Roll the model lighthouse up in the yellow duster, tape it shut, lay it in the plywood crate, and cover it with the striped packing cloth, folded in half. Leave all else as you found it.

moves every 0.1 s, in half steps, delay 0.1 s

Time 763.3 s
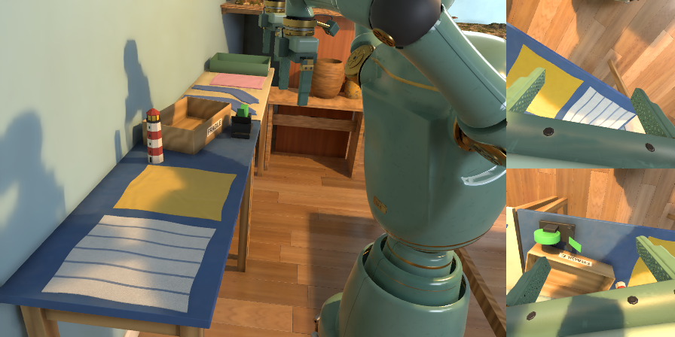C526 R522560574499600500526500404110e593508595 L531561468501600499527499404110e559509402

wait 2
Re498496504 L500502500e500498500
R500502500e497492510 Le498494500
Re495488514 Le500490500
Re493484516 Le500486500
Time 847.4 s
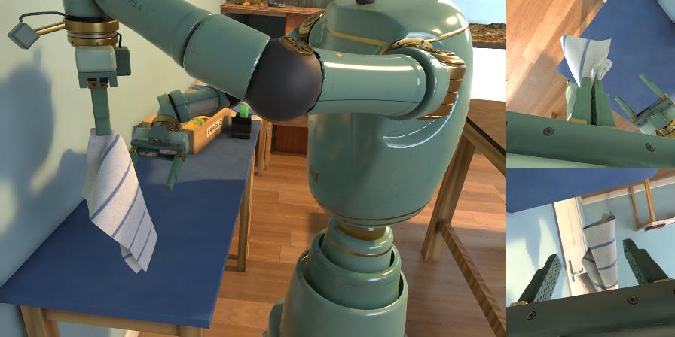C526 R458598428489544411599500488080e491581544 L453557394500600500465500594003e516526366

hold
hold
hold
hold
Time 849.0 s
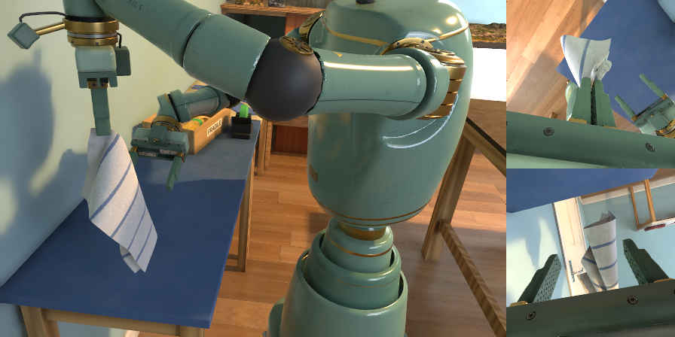C526 R458598428489544411599500488080e491581544 L453557394500600500465500594003e516526366

R497504490500488494500
R493506478499474486500
R488504473499468484500
R490502475495466484500
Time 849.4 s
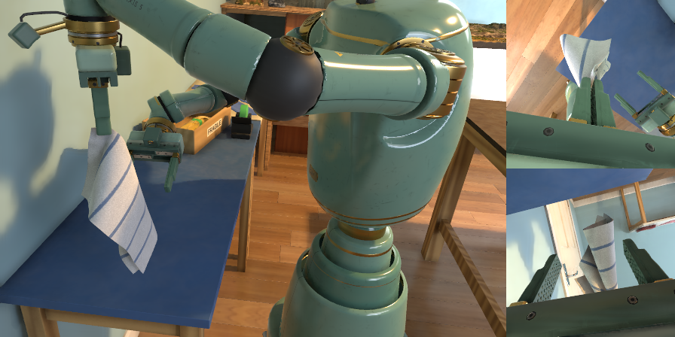C526 R457599426499544410600495497080e489579540 L453557394500600500465500594003e516526366

R490500475491466483500
R491500477491468483500
R489500477489472485500
R489500479489476487500
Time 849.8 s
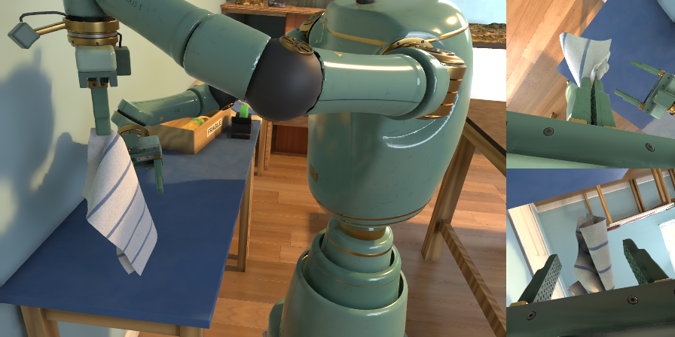C526 R454600420527537411596483523080e487576523 L453557394500600500465500594003e516526366

R495500488494486492500
hold
hold
hold
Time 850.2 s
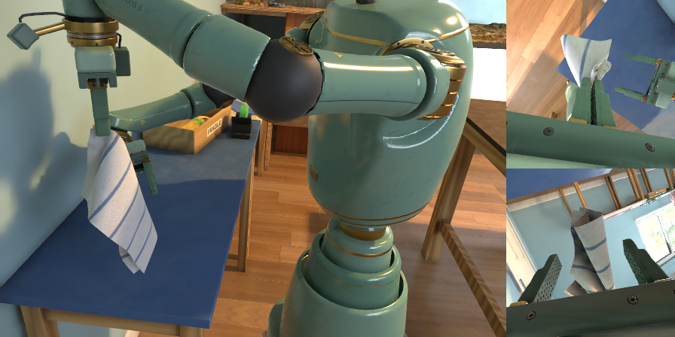C526 R453600417540530413591479535080e487570509 L453557394500600500465500594003e516526366

hold
R502500500
hold
hold
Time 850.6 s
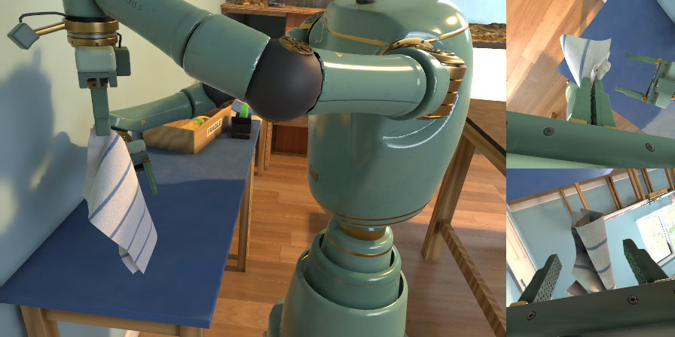C526 R453600417539531413592479534080e487571509 L453557394500600500465500594003e516526366

hold
hold
hold
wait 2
R509504487500502500496
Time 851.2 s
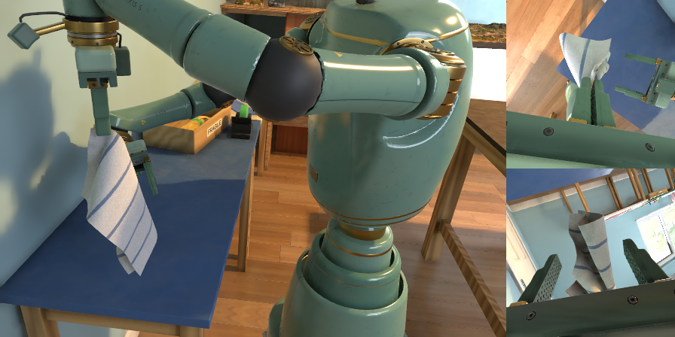C526 R453601417539531413592479534080e487571510 L453557394500600500465500594003e516526366

R518510475498504498491
R524512468
R524512468500504500495
R524512470500506500500
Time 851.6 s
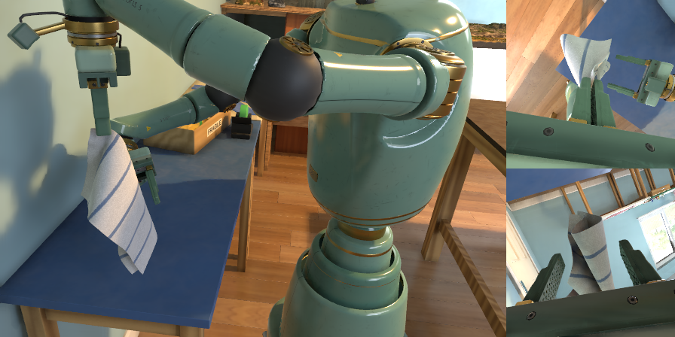C526 R457603412538530412592478532066e489573508 L453557394500600500465500594003e516526366

R520510475
R511504483498502500500
R504502494
hold
